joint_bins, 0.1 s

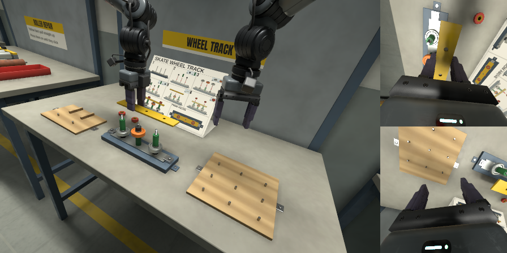R joints 84 60 -120 116 -59 -17 115, 354 -317 1037, 0 0 -100, -44 90 0, 80. L joints 70 12 -108 96 -70 -22 80, 343 17 991, 0 0 -100, 100 -8 0, 37. Torso joints 659. Base. Camera -109 -365 1255, 82 30 -49, 41 -90 14

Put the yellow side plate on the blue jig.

128 128 128 128 128 128 128 216 128 127 128 127 128 128 128 75 128 128 128 128
